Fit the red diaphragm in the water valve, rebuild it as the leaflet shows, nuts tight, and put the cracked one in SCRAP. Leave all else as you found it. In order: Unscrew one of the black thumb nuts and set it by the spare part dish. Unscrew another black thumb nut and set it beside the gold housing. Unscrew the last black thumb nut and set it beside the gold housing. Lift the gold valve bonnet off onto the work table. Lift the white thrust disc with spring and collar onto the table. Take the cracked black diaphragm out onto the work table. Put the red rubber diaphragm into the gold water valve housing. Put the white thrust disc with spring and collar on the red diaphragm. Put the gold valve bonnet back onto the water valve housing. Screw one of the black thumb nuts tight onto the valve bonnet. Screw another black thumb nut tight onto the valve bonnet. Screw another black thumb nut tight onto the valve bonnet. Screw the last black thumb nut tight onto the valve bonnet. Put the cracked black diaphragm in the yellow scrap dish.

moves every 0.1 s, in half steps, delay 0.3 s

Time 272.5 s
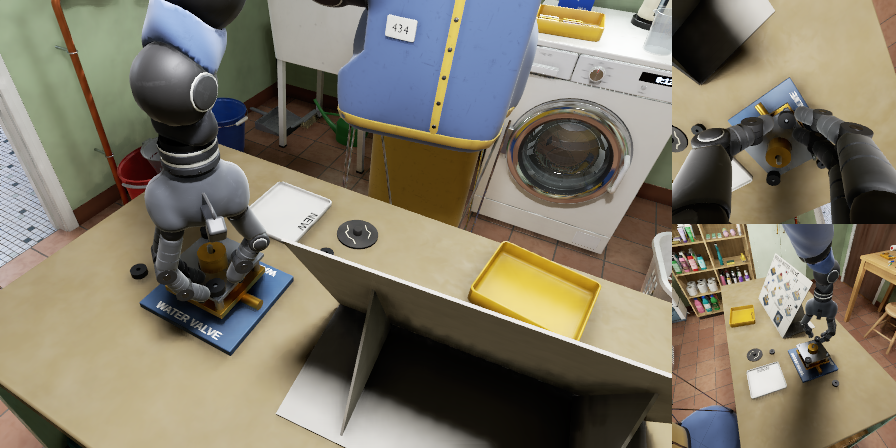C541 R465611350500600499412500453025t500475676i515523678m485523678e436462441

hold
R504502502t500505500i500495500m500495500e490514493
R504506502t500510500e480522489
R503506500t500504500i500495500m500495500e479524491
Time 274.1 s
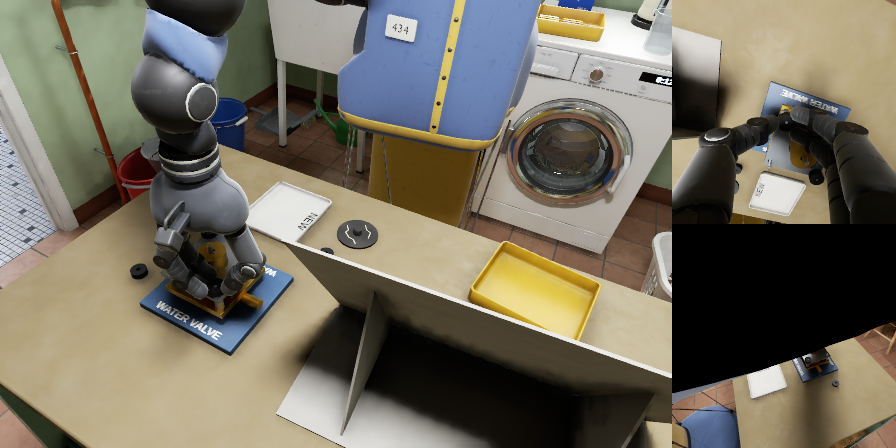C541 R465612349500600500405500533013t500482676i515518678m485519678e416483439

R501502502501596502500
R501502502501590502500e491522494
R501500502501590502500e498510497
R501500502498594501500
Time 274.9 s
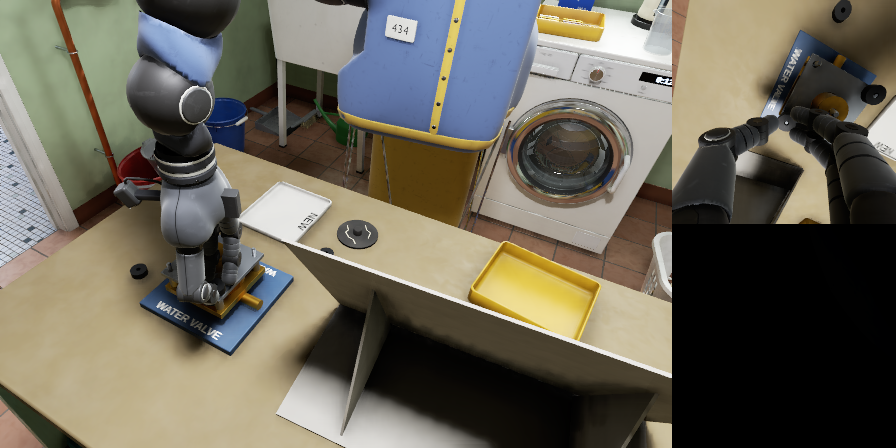C541 R464612349500600500519501598014t500482676i515518678m485518678e409493438

R502502503500598500500
R503500505500596500500
R503502505500598500500e489526495
R503502505501598502500
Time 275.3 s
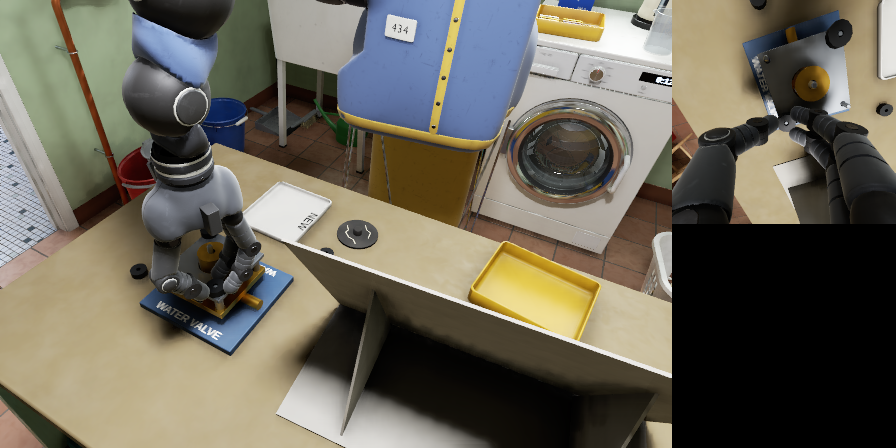C541 R464612349500600501581500559014t500482676i515517678m485518678e407498437

R505500504501598502500
R505502504500596500500e488530496
R505502504500596500500
R505502504500594500500e490524497
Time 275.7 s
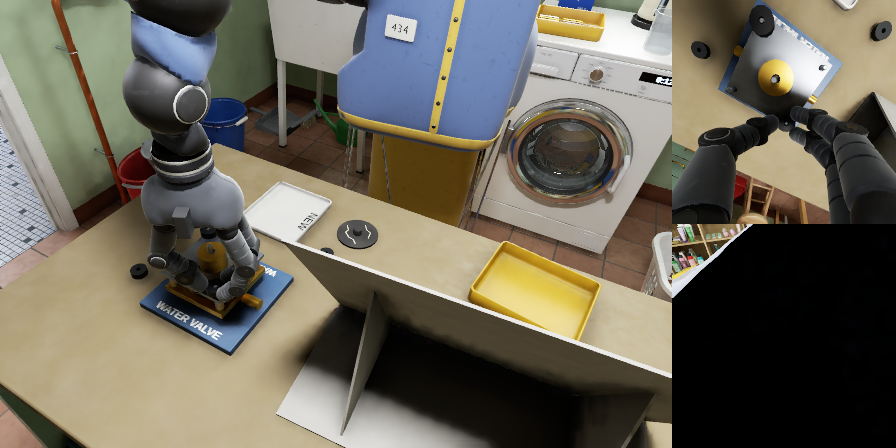C541 R463612350500600500600500491013t500482676i515517677m485518678e404503437

R505502504500590500500e496512498
R507502503500590500500e502490503
R507502503500588500500
R506500501500590500500i500494498e496514498
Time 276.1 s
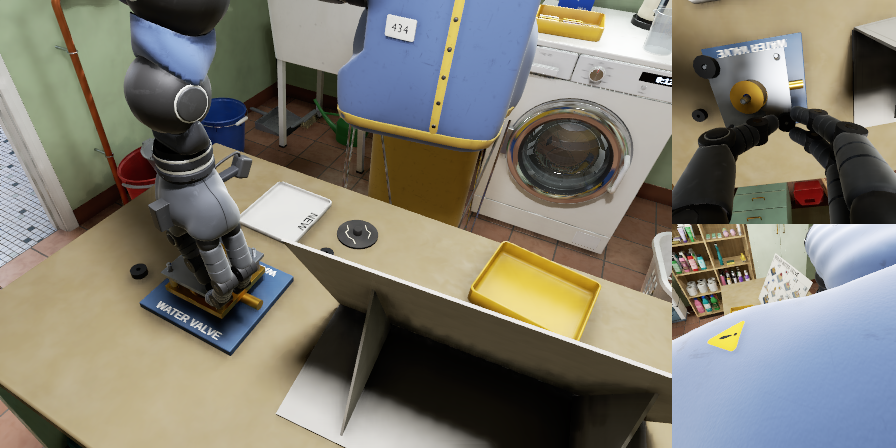C541 R464612350500600500570500428013t500482676i515517677m485518678e402508437

R506502501500592500500
R506502501500594500500e492524496
R506502501500568500500
R504502502500530500500
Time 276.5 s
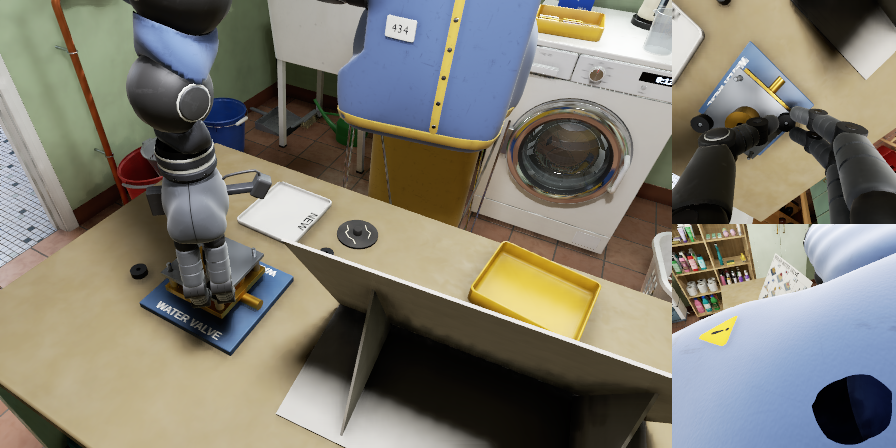C541 R464612351501600500510500401013t500482676i515517677m485518678e402507437

hold
hold
R504498502t500507498i500496499m500494498e503494500
R503496500t500502500i500499500m500499500e507480503
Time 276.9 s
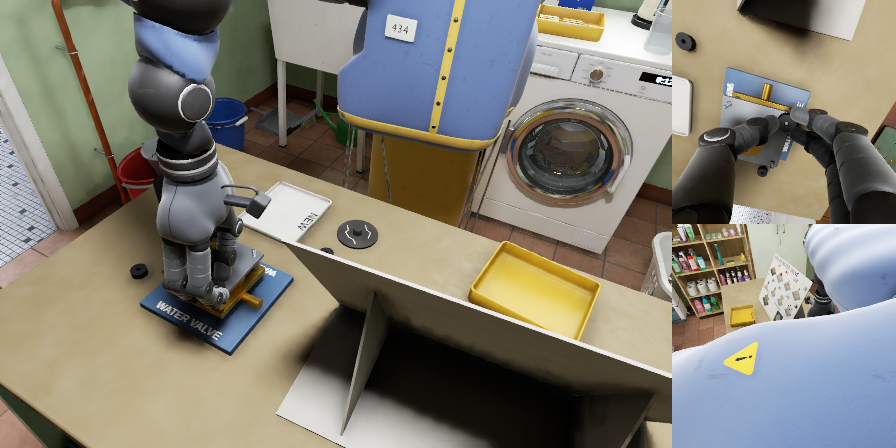C541 R465612351501600500472500404013t500482676i515517677m485518678e401510437

R503492500t500499500i500501500m500501500e507480503
R504490502500494500500t500498500i500502500m500502500e507480503
R501488502500462500500t500497500i500504500m500503500e508478504
R501486502500424500500t500497500m500503500e508478504
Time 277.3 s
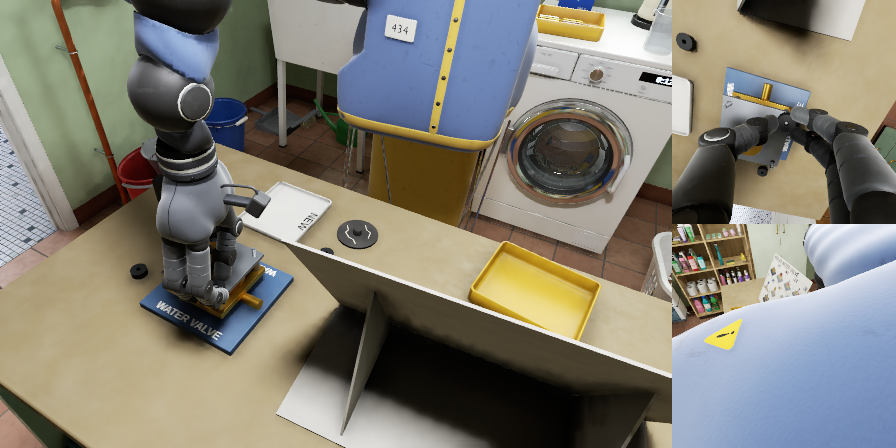C541 R465612350501600500472500404015t500481677i515518678m485519678e402507437

R501490502500406500500t500497500i500503500e506480505
R500494500500406500500t500497500i500502500e507482503
R500496500500406500500
R500496500500406500500e510482500
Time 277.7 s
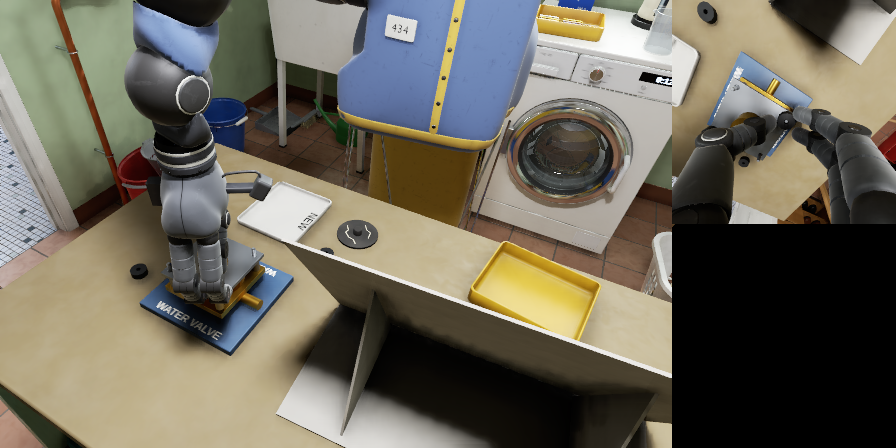C541 R464610351501600500510500400021t500478677i515521678m485522678e404502438

R500496500500404500500
R502496499500404500500e513480501
R502498499500406500500
R502496499500408500500e514478500
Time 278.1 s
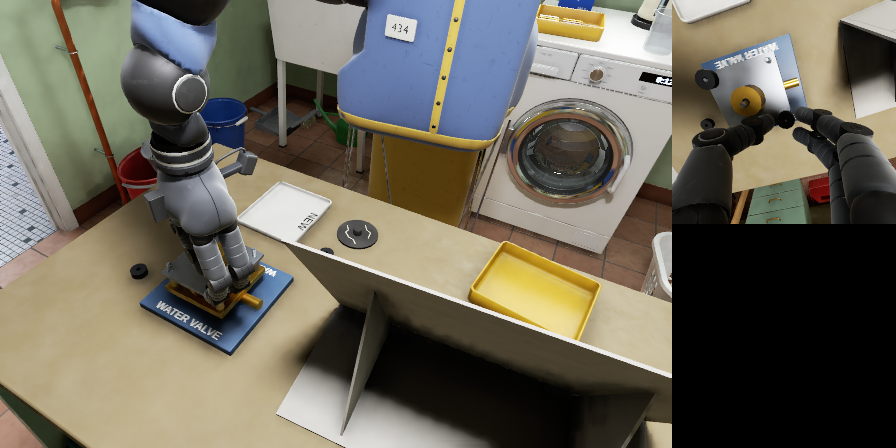C541 R464610350501600500573500431025t500476677i515523678m485523678e406497439

R502498499500410500500
R504496499500414500500
R503498500500412500500
R503496498499406498500
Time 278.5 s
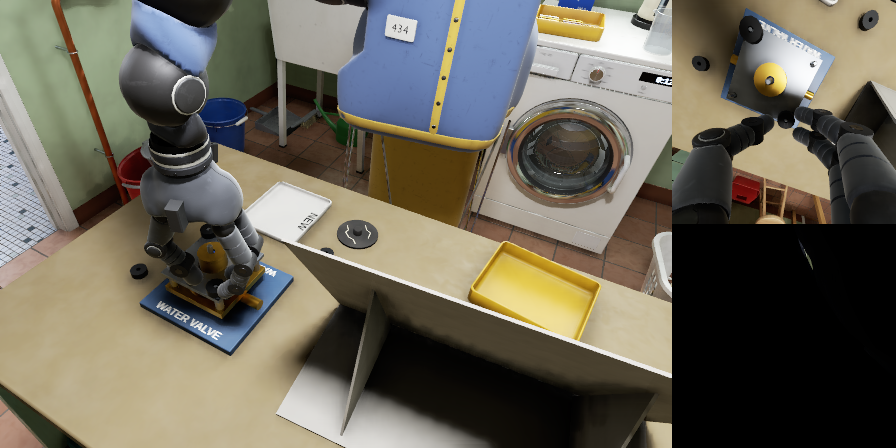C541 R464610350500600501600500495025t500475677i515523678m485523678e409492439

R503498498499400498500
R504496499500398500500
R506496501498400501500e520478498
R506498501500400500500
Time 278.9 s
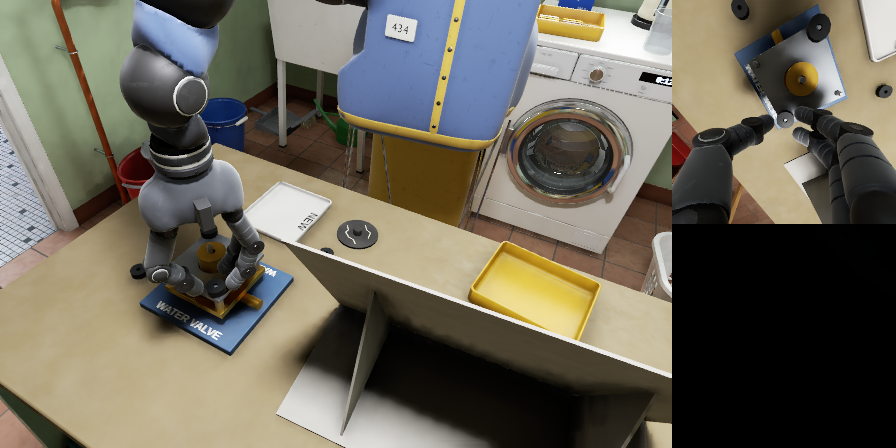C541 R464610349500600501580499560025t500475677i515523678m485523678e412488439

R506496501500400500500e520476501
R506496501499400498500
R504498502500400500500e524472503
R504498502500402500500
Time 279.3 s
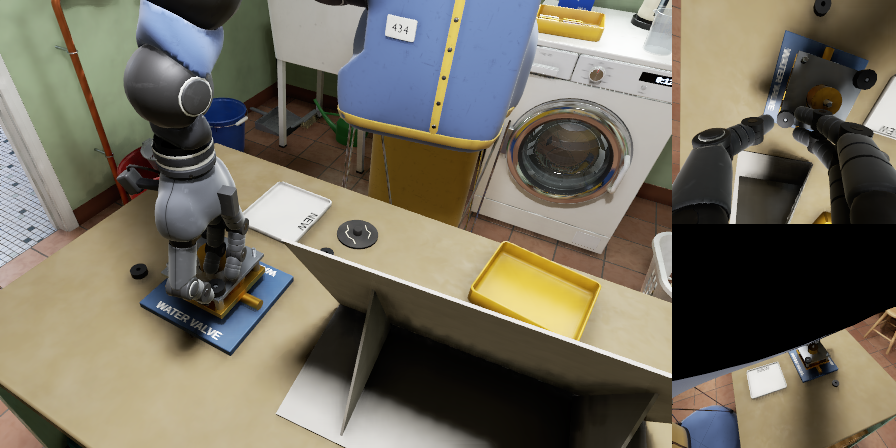C541 R464610349500600501518499598025t500475677i515523678m485523678e416483439

R507496503500400500500
R504496502499400498500e524472503
R502496503499400498500
R502496503499400498500
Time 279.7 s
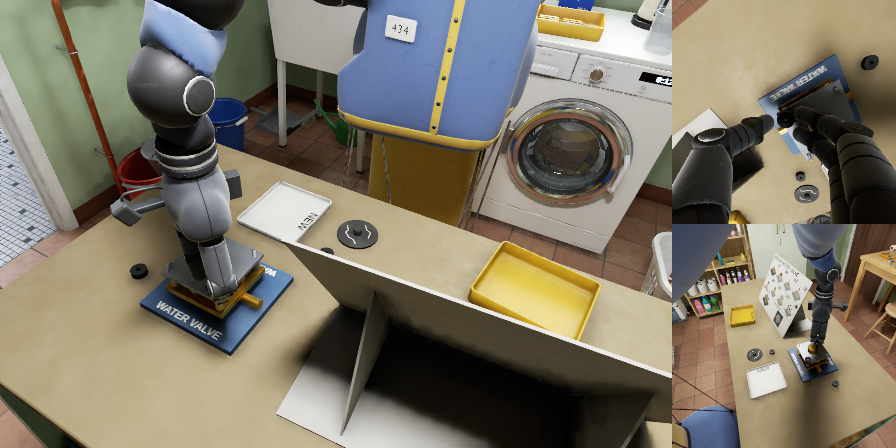C541 R465610349499600500446499584025t500475677i515523678m485523678e421476440

R503498505500400500500
R503498505500400500500e532474500
R502500503500400500500
R502504503500398500500
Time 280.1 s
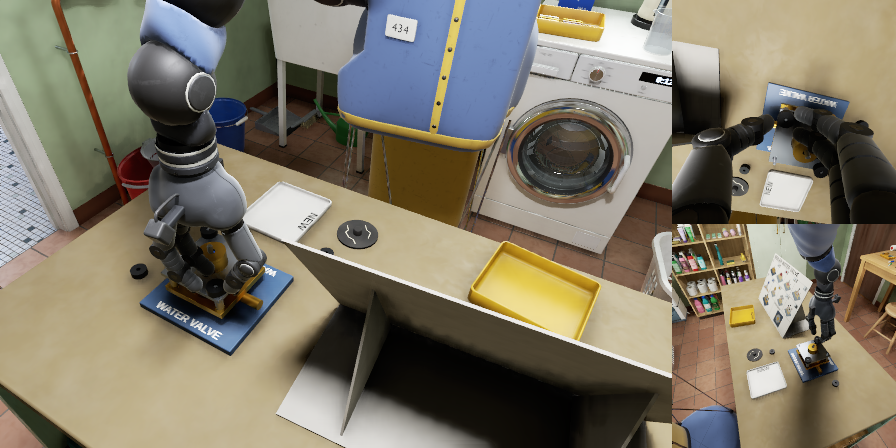C541 R465610350500600500403500524025t500475677i515523678m485523678e427470441

R502504503499418498500
R502502503499458498500
R501500502500488500500
hold
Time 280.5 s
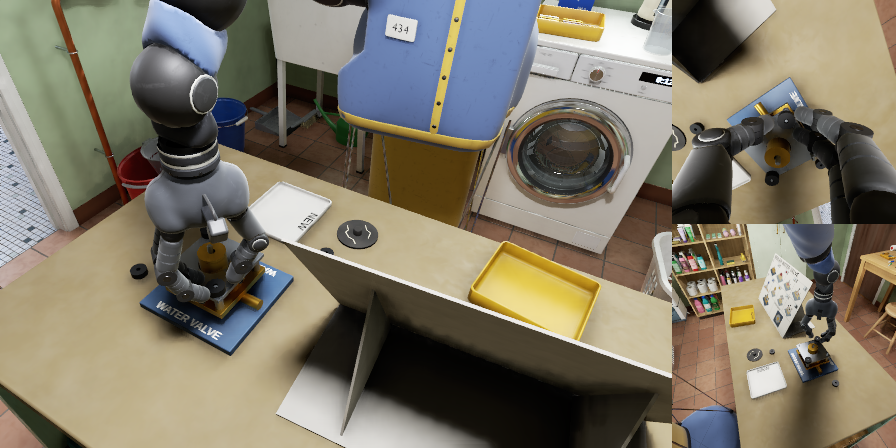C541 R465611350500600500413500451025t500475677i515523678m485523678e434464441

R503496500
R503498500t500505500i500495500m500494500
R503502500
R503504500t500505500i500495500m500494500e481520494
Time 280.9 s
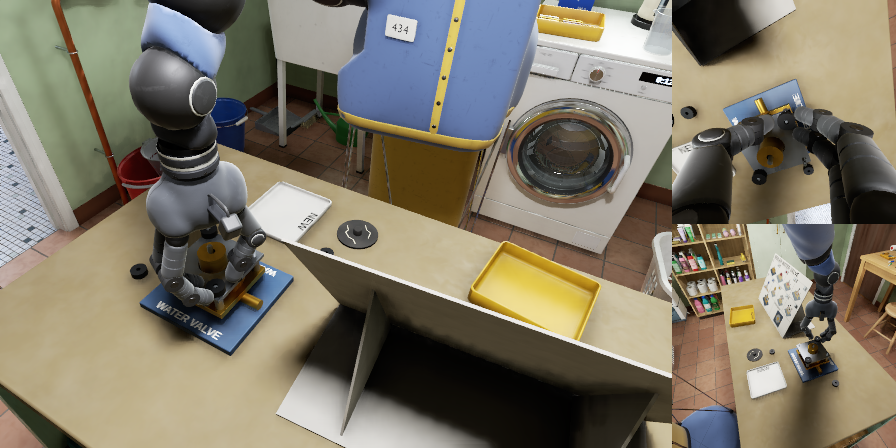C541 R465612350500600500419500442025t500475677i515523678m485523678e436463441

Rt500505500i500495500m500499500e472526495
R502502503t500501500i500499500m500498499
Rt500504498i500497499m500495498e479520495
R504502502500518500500t500508496i500494497m500492497e454546494
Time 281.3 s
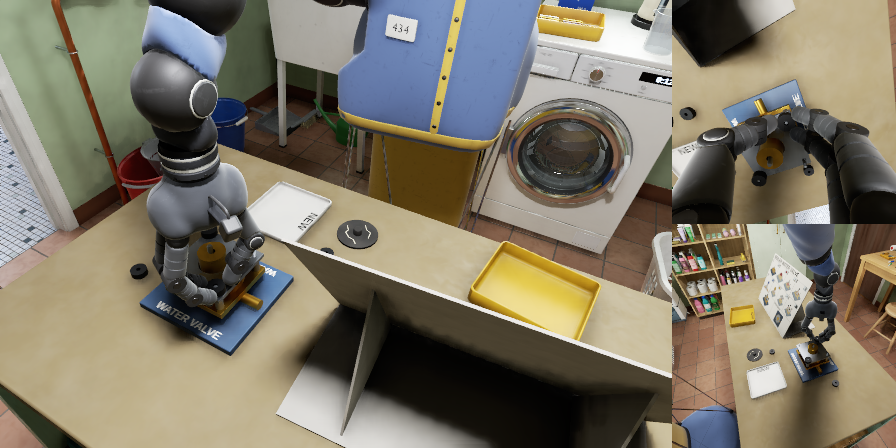C541 R465612350500600500418500442016t500480677i515519678m485519679e434464441

R504502499500556500500t500511495i500491496m500489496e414588490
R502500499500584500500t500510496e418594487
R502500499500596500500
R504500499501602502500i500493498m500491497
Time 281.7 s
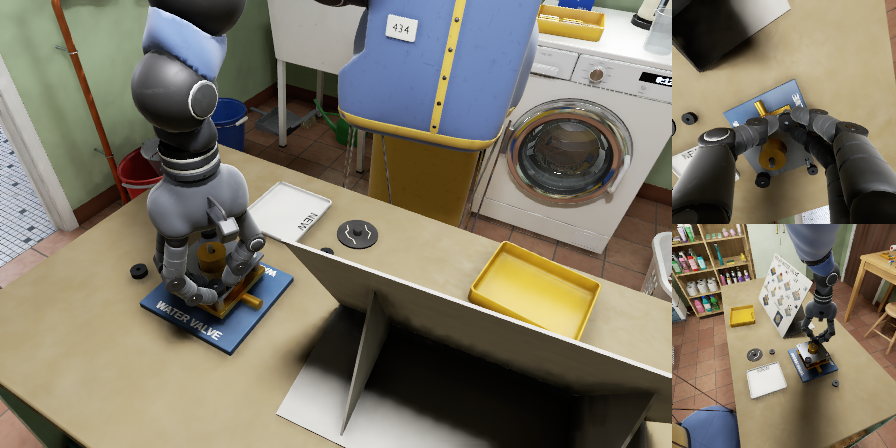C541 R465612350500600499413500451014t500482676i515518678m485519678e428469441

R504500499501602502500
R502500499501602502500
R502500499501602502500e486532490
R502500499501602502500
